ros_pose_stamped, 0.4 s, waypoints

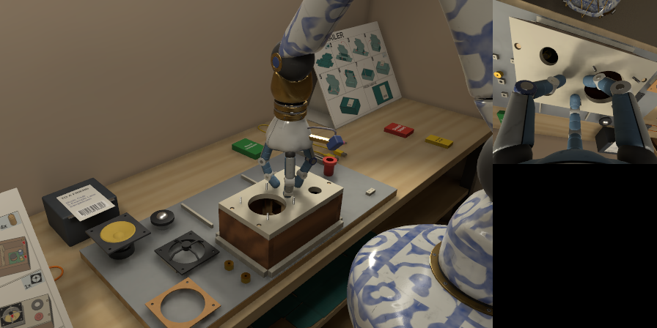R 442 -8 132, -1 0 -100, 25 97 0, 32, tips 0 -25 146, 20 12 145, -20 12 145. Base. Camera -30 545 584, 64 -60 -49, -68 -73 0
pose: {position: {x: 0.4417, y: -0.0075, z: 0.1321}, orientation: {x: -0.124, y: -0.992, z: 0.001, w: 0.002}}
gripper: {position: 0.0315}
thumb: {thumb_x: 0.0000, thumb_y: -0.0248, thumb_z: 0.1460}
index: {index_x: 0.0200, index_y: 0.0116, index_z: 0.1454}
middle: {middle_x: -0.0201, middle_y: 0.0119, middle_z: 0.1454}
base: {forward: 0.0000, left: 0.0000, turn_left: 0.000}

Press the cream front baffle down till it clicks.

pose: {position: {x: 0.4417, y: -0.0075, z: 0.1324}, orientation: {x: -0.124, y: -0.992, z: -0.002, w: 0.006}}
gripper: {position: 0.0260}
thumb: {thumb_x: 0.0000, thumb_y: -0.0215, thumb_z: 0.1470}
index: {index_x: 0.0182, index_y: 0.0106, index_z: 0.1465}
middle: {middle_x: -0.0179, middle_y: 0.0107, middle_z: 0.1465}
base: {forward: -0.0001, left: 0.0001, turn_left: 0.000}
